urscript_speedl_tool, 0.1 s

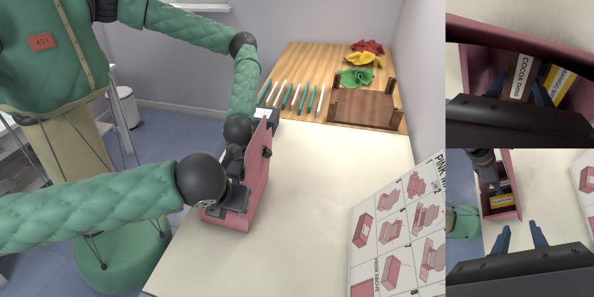R -6 495 439, 24 84 49, 93 -6 -36, 40. L 16 660 672, 0 100 0, -35 0 -93, 54. Base. Camera 699, -4 61 79, 100 6 0

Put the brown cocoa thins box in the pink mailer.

speedl(in_tool([0.000, 0.000, 0.000, 0.00, 0.00, 0.00]), a=5) # right
rq_move(163) # right
speedl(in_tool([0.005, 0.002, 0.004, 0.00, 0.00, 0.00]), a=5) # left
rq_move(107) # left
set_base([0.000, 0.000, 0.00])
